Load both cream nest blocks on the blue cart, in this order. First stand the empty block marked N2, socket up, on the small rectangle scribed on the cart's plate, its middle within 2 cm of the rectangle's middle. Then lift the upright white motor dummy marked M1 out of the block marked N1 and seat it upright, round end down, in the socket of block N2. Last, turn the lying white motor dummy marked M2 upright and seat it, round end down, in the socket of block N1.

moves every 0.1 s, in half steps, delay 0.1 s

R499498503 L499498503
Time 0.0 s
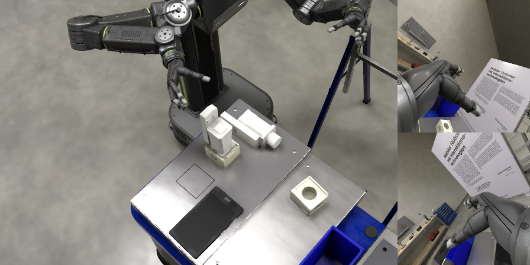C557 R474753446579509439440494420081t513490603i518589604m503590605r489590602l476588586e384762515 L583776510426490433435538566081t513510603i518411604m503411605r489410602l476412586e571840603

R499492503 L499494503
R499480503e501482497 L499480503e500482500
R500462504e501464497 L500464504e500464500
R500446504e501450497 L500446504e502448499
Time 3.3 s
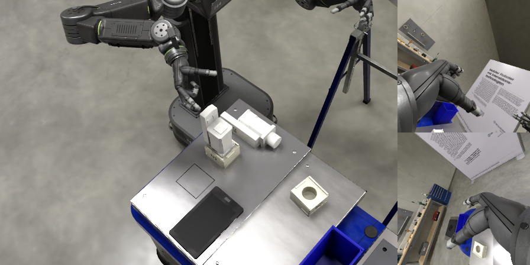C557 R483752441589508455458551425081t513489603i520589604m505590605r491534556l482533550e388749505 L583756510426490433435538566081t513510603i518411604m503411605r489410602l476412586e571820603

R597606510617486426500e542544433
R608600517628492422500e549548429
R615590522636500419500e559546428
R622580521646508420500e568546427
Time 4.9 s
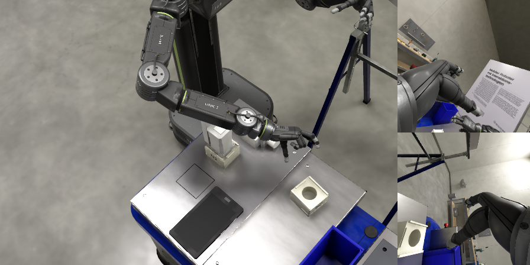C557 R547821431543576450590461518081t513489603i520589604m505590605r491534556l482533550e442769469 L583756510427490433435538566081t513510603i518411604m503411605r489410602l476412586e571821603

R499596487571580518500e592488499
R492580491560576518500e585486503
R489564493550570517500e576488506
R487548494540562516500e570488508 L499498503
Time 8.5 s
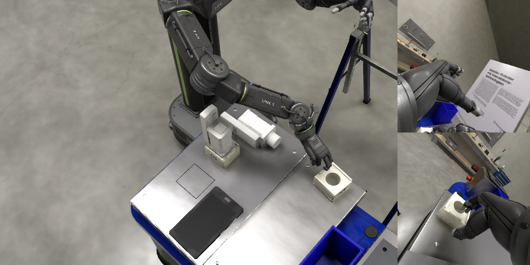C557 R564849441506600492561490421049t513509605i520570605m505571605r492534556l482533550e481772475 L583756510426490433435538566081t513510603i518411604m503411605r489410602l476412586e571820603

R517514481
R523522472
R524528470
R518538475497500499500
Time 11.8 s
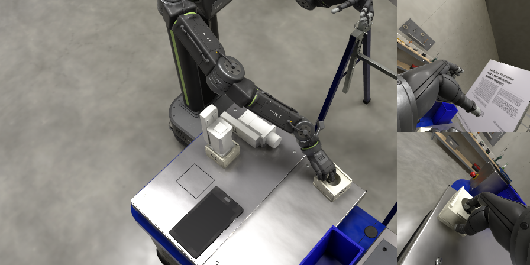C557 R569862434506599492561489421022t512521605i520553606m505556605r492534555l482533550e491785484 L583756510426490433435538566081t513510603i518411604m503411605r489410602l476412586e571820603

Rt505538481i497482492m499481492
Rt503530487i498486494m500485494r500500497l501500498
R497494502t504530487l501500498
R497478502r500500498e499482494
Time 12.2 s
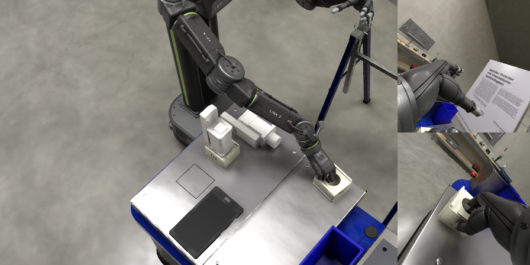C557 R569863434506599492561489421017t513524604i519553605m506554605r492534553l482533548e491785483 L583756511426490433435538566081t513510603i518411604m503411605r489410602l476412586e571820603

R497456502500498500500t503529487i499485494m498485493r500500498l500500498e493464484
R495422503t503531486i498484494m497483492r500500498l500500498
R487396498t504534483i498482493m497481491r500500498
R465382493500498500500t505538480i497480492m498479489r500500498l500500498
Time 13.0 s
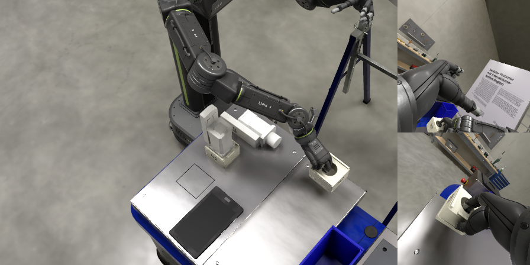C557 R558838430507599491563489423016t510523604i525549604m510554605r492534548l482533544e472765471 L583756511426490433435538566081t513510603i518411604m503411605r489410602l476412586e571820603

R367488456
R364494455500496500500t512539478i500481491l500501499
R364496455501496502500
R365498457501496502500t510538479i501478490r499501499
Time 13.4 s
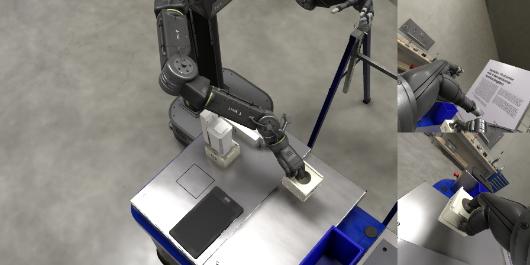C557 R539836423507599492564489424016t510525604i516553605m505553605r492535548l482534543e457762469 L583756510426490433435538566081t513510603i518411604m503411605r489410602l476412586e571820603

R368498458500496500500
R366496459500496500500t500538478m500483490
R365498464500496500500
R364496474500496500500t497538478
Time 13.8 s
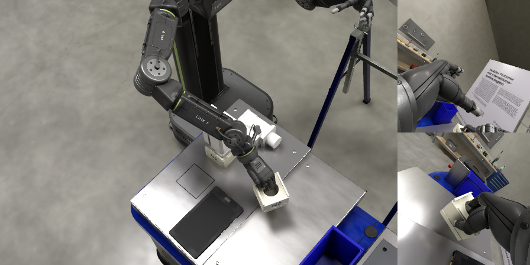C557 R516836415507599492566490425014t519525604i515553605m505550604r491536547l482535543e438762470 L583756510426490433435538566081t513510603i518411604m503411605r489410602l476412586e571820603

R363496484e401514533 Le499500498
R361496501498496501500
R362496519498496501500t498538479
R369496543500494500500
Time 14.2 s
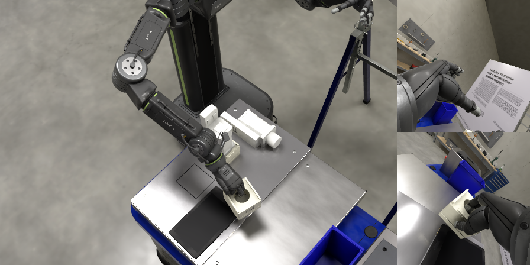C557 R493836411507599493567490427015t515525604i517553605m507552605r491536547l482535542e421764475 L583756510426490433435538566081t513510603i518411604m503411605r489410602l476412586e571820603

R378496565500494500500m497480489
R392496585
R403500599500496500500t508537481m497477487
R410510607500496500500t512536481i500480491m496476486e413516596
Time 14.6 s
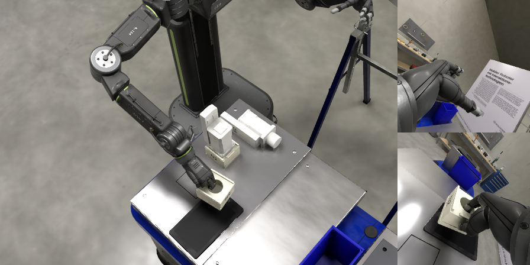C557 R471836420508599492569489429014t504526603i517552605m508554606r491536547l482535542e401766487 L583756510426490433435538566081t513510603i518411604m503411605r489410602l476412586e571820603

R417526603500494500500t516536481i500482491e425512593
R436556584e455508562
R455584562503496501500t516537480i501481491e485508523
R477586535i498484493m497476486e509504488
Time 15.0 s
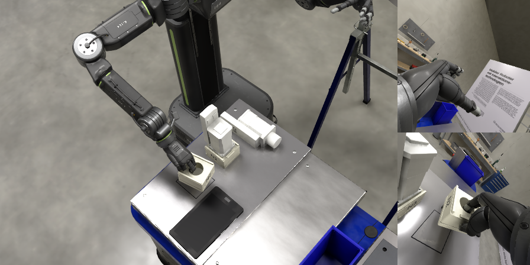C557 R457840436508599492571489431015t505525603i519551604m507554605r491536547l482535542e388768503 L583756511426490433435538566081t513510603i518411604m503411605r489410602l476412586e571820603

R491570517t515539479i495486494m496476485e518504475
R498544508i493489495
R501520506500498500500t516539478i495484493m497477486
R500506504i497481492
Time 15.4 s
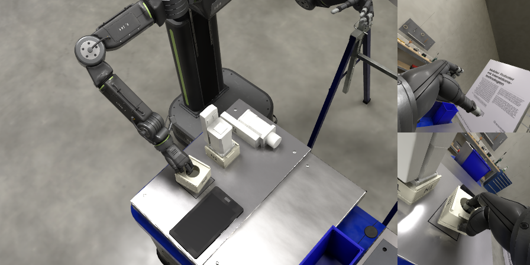C557 R454854440507599493572490431016t510524604i519553605m506552605r491536547l482535542e390769500 L583756510426490433435538566081t513510603i518411604m503411605r489410602l476412586e571820603

R500500504t509539478i498479491m498479488
Rt504539479i499477490m498481489
hold
Rt498539479i496479491
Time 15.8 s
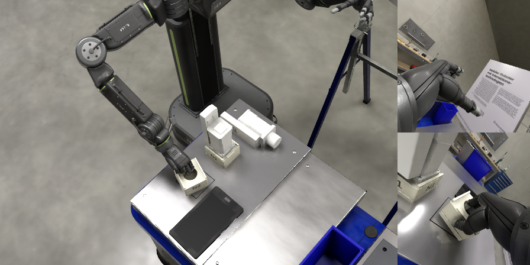C557 R454855441507600493572490432016t520523604i521554605m506550604r491536547l482535542e390769500 L583756510426490433435538566081t513510603i518411604m503411605r489410602l476412586e571820603

hold
hold
Rt498538479i502477489m499483489
R501496502
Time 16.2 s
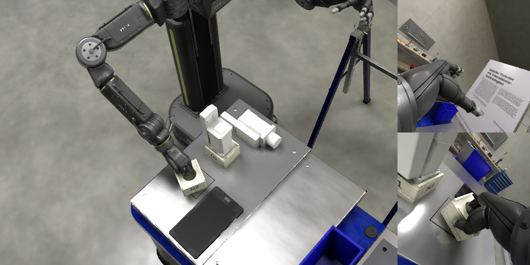C557 R454855441507600493572490432014t520525604i513553605m505549604r491536547l482535542e390769500 L583756510426490433435538566081t513510603i518411604m503411605r489410602l476412586e571820603

Rt495538479m500484490
Ri499479491m500483490
Ri498481492
hold
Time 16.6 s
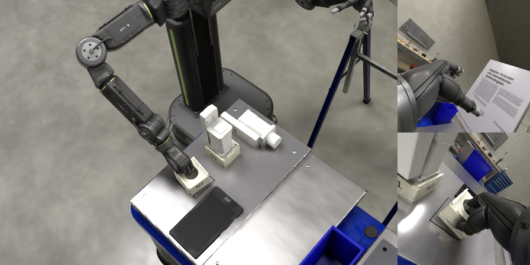C557 R454855440507600493572490432016t513523604i519552605m504552605r491536547l482535542e390769500 L583756510426490433435538566081t513510603i518411604m503411605r489410602l476412586e571820603

Ri498482492m499479488
Rm499477487
R502500503497498499500
R502502503497492499500t509538480i496486494m498476486
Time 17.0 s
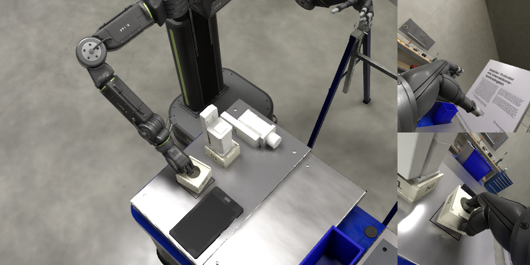C557 R454855440507600493572490432016t506524604i522551605m505554605r491536547l482535542e390769500 L583756510426490433435538566081t513510603i518411604m503411605r489410602l476412586e571820603

R502504503496488500500t512539480
R502508503495484503500
R502512503497486502500t513539480i496485494
R502520503i497484493
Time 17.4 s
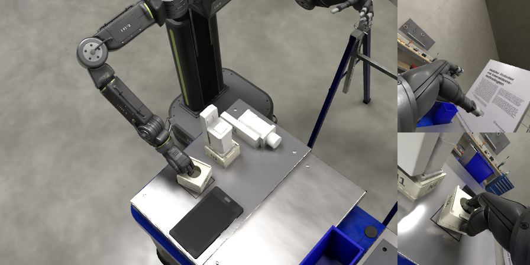C557 R454856440507599491577489437016t506524604i521551605m506554605r491536547l482535542e392766497 L583756510426490433435538566081t513510603i518411604m503411605r489410602l476412586e571820603

R500520504t513539479i497483492
R499512503
R499502503498500501500
hold
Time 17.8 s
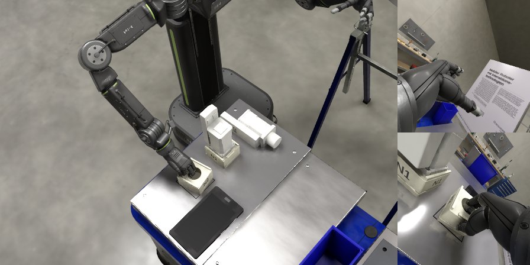C557 R454859441507599491579489440016t510523604i520552605m505553605r491536547l482535542e394767495 L583756510426490433435538566081t513510603i518411604m503411605r489410602l476412586e571820603

hold
R499502503500500500500
hold
hold
R501498502
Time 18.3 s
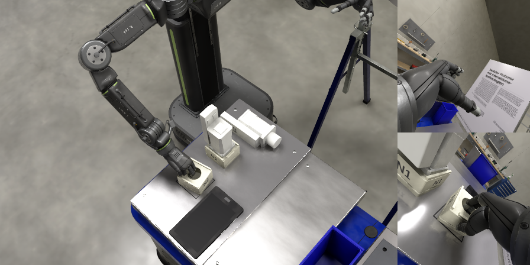C557 R454859441507599491579489440016t510523604i520552605m505553605r491536547l482535542e394767495 L583756510426490433435538566081t513510603i518411604m503411605r489410602l476412586e571820603

hold
hold
R499498503
R499496503t510540478
hold
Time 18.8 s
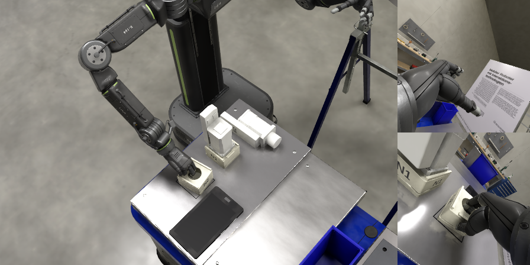C557 R455859441507599491579489440017t511523604i520552605m505553605r491536547l482535542e393767495 L583756510426490433435538566081t513510603i518411604m503411605r489410602l476412586e571820603

hold
hold
R501498502t506540479m499480488
Rt502521493i499491497m499490495
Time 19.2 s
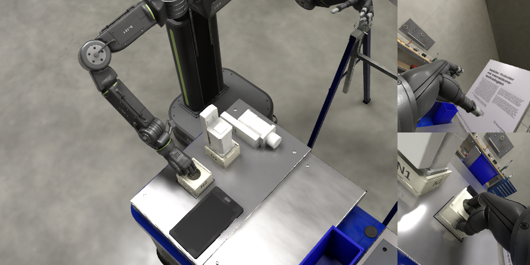C557 R455859441507599491579489440017t515523605i520553605m505551604r491536547l482535542e393767495 L583756510426490433435538566081t513510603i518411604m503411605r489410602l476412586e571820603

Rt499500500i500499500m500501500
Rt499499500i500501500
Rt499499500i500501500m501502500
Rt499499500i500502500m500502500
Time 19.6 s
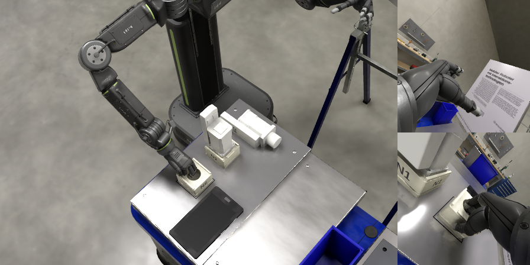C557 R455859441507599491579489440022t515520605i520555605m505553605r491536547l482535542e393767495 L583756510426490433435538566081t513510603i518411604m503411605r489410602l476412586e571820603

Rt499498499i500503500m500504500
Rt499492499i500510500m500509500r500498502l500500501
Rt499494499r500498505l500498504
Rt499497500i500505500m500506501r500499504l500499503
Rr500500503l501499505
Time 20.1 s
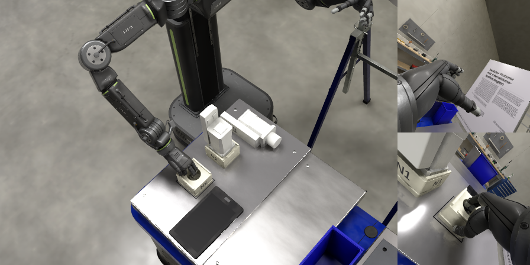C557 R455859441507599491579489440035t514515604i520563605m505560605r491534549l481534544e393767495 L583756510426490433435538566081t513510603i518411604m503411605r489410602l476412586e571820603

R499486503t499496500i500504500m500507500r500500502
R497464502t500495500i500506500m500507500l501499503
R496432505502500499500r500500502l500499502
R499402510505500497500t500497500l500500501
